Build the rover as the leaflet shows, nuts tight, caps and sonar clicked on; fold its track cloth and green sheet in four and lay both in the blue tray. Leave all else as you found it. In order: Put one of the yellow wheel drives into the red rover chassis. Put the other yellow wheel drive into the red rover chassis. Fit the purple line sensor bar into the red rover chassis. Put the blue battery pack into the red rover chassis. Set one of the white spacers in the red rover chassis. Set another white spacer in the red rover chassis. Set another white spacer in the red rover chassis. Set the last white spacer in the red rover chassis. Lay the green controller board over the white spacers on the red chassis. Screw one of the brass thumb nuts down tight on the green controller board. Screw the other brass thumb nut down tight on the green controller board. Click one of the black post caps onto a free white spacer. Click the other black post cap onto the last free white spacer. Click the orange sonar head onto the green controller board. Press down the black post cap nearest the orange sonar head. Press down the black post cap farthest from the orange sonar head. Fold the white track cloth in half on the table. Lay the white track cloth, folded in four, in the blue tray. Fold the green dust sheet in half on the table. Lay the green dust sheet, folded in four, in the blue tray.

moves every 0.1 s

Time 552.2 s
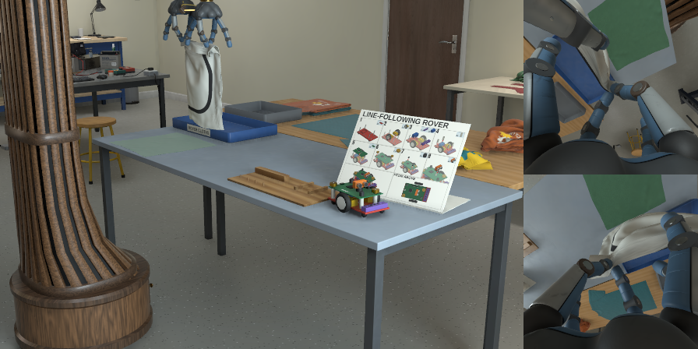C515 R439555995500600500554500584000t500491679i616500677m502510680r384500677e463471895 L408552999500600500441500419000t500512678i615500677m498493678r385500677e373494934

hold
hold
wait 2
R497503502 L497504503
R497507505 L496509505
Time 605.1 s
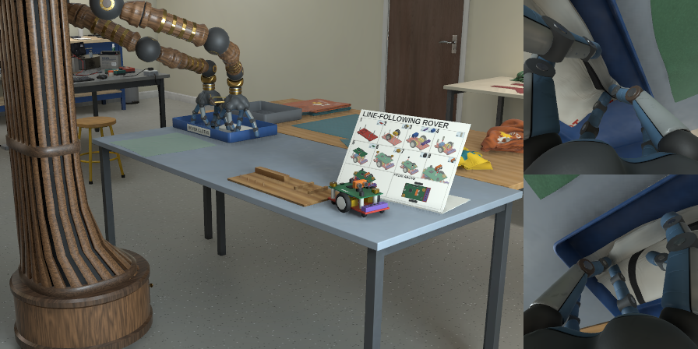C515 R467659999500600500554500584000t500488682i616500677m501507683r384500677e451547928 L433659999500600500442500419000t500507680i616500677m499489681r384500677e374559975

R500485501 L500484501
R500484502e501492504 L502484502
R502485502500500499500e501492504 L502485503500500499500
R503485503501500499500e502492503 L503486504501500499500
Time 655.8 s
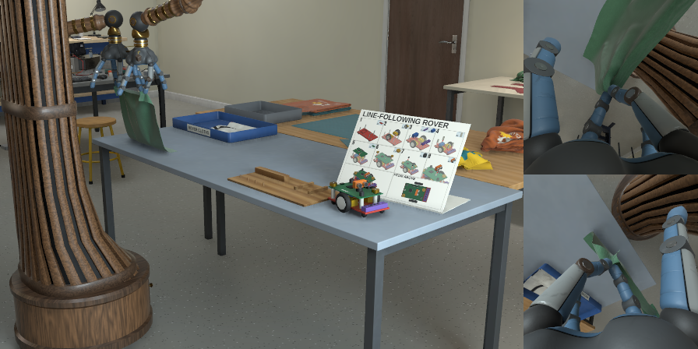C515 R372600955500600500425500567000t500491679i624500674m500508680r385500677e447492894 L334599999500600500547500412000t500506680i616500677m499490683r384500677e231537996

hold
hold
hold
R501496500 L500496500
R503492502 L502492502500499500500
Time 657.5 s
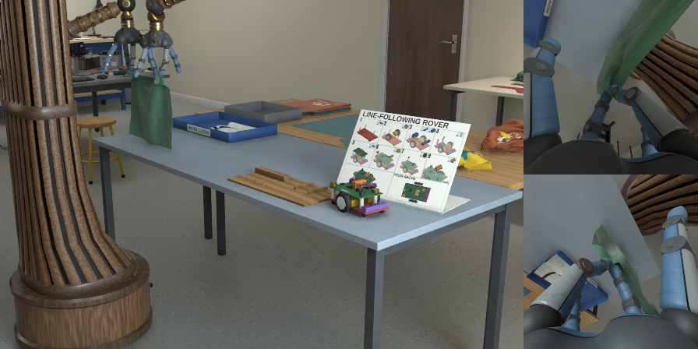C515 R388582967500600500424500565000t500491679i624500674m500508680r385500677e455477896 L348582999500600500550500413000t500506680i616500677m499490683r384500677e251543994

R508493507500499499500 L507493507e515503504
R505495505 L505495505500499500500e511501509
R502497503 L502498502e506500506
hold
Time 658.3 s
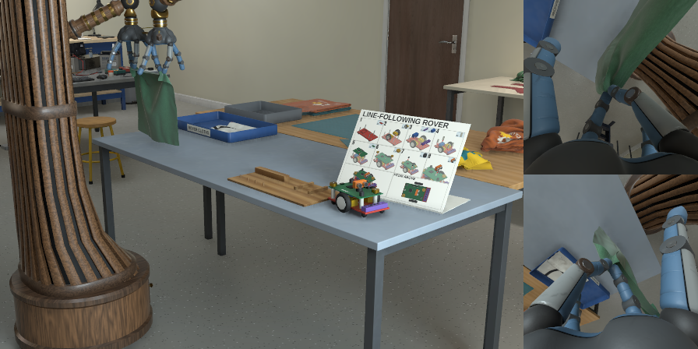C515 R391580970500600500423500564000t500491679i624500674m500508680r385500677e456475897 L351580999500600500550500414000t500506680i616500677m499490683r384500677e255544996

hold
hold
hold
hold
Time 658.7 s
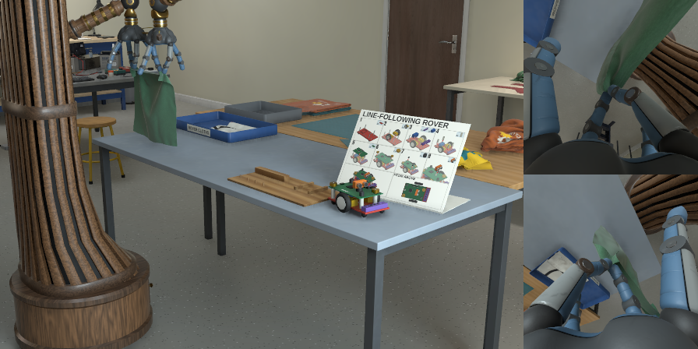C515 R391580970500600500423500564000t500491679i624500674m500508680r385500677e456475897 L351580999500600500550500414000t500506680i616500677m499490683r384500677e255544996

hold
hold
hold
hold
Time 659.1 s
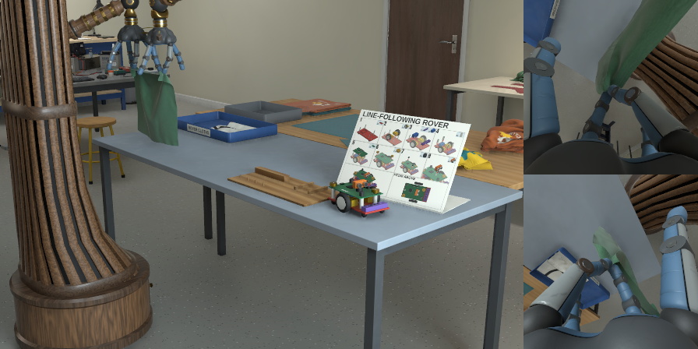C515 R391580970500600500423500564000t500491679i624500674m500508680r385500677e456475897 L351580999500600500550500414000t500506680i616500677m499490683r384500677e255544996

hold
R499504499 L499503500
R499508499 L499508500
R499512500 L499513500
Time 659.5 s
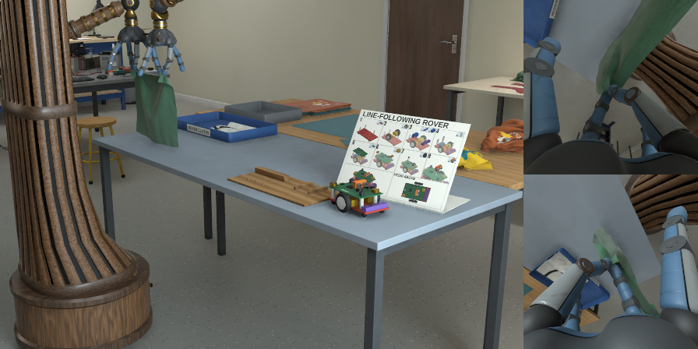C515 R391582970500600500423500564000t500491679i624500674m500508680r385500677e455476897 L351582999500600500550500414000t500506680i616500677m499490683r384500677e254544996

R500515501 L500516501
R502517503 L501517503
R504517504 L503517504
R506516505 L506516506
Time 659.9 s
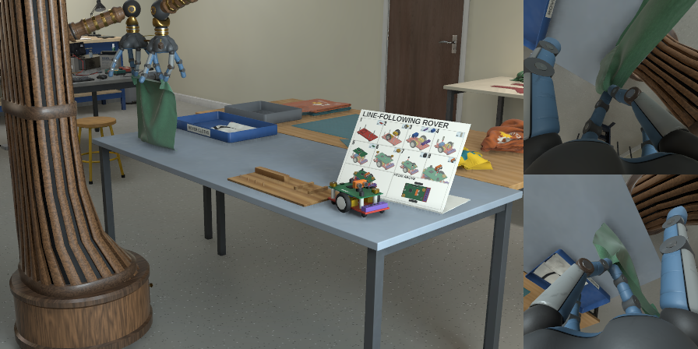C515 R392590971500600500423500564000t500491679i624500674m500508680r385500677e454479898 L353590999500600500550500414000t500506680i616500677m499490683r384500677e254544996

R508515507 L508515508
R510515509 L510514509
R512514511 L512514510
R514513512 L513513511
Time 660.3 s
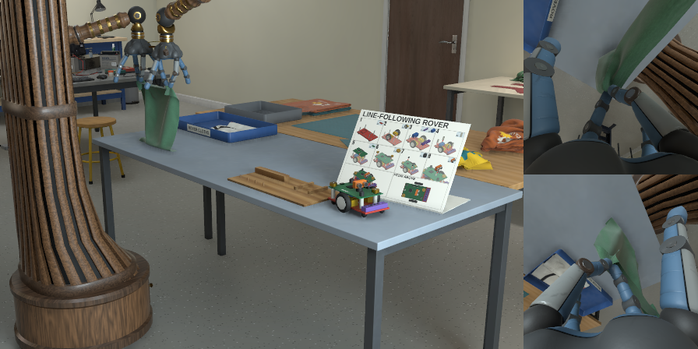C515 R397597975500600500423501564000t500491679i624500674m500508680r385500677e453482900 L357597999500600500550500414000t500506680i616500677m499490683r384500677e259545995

R514512513 L514512513
R514512513 L514512513
R515512513e499501509 L515513513
R515512513e499501509 L514513513
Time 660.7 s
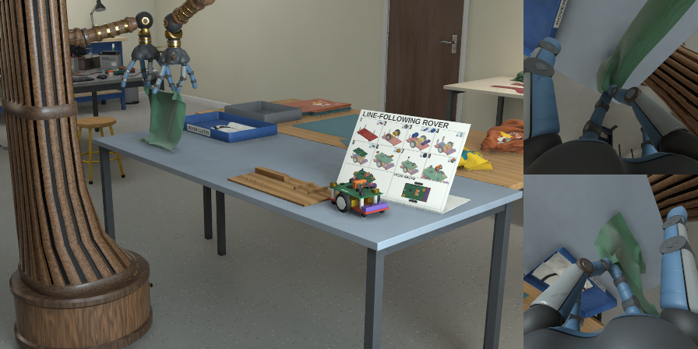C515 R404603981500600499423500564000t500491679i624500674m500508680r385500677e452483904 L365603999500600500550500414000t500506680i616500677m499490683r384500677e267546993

R514513512e498502508 L513513512
R512513511 L513513511
R512513511 L512513511
R511513511 L511513511
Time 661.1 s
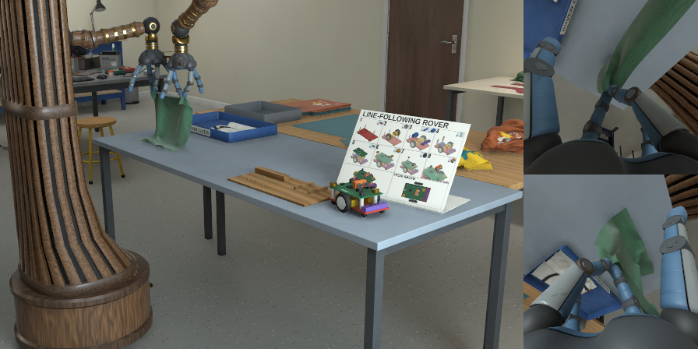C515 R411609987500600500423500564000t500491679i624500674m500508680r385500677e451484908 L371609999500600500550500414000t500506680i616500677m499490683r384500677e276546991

R511514510 L511513510
R511514511 L511514510
R512513511 L512513511
R512513511 L512513511
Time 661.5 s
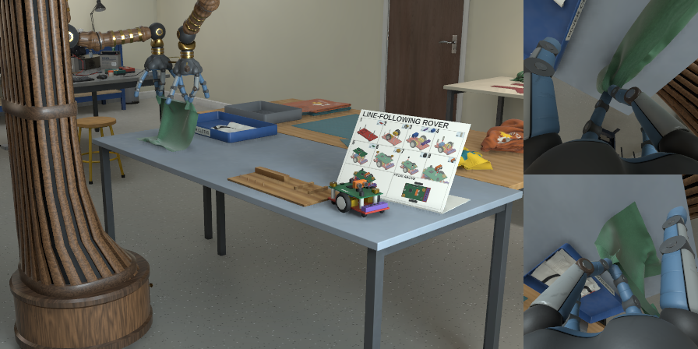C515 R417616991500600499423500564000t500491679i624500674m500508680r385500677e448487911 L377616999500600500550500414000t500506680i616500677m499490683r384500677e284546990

R512513511 L512513510
R512513510 L512513510
R511513510 L511513511
R511514510e493506513 L511514511
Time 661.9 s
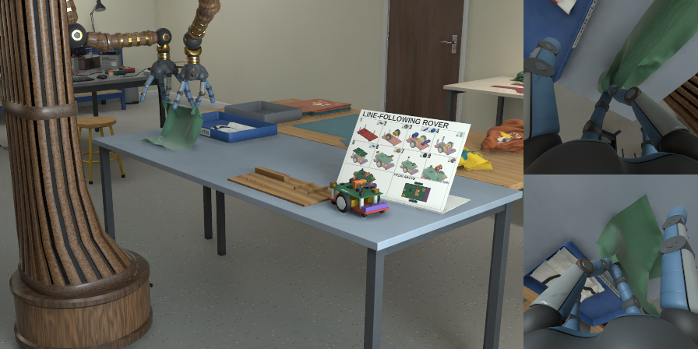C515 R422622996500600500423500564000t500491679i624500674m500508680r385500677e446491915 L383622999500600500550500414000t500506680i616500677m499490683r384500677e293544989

R511513510e493505513 L511513510
R511512510 L510512510e525495498
R509510509 L509510509
R507508506 L507507505
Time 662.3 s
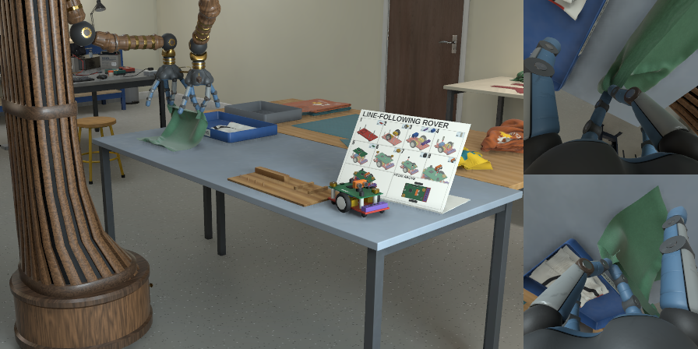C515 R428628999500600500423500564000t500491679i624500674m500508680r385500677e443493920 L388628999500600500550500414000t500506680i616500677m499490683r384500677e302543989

R504505504 L504505504
R501502502 L501502502
hold
L499499500
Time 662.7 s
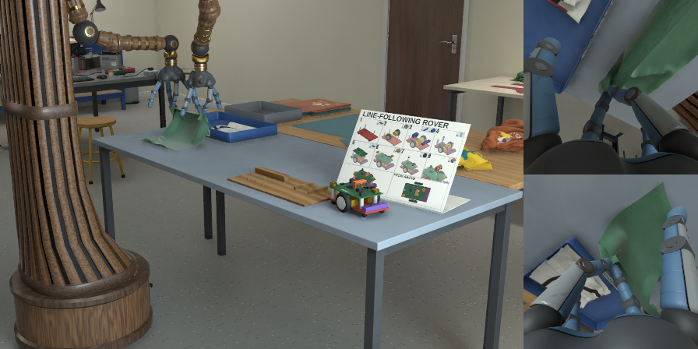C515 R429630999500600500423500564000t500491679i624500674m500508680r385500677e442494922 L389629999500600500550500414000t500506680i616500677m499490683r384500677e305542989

hold
hold
hold
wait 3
R496500498 L496500497
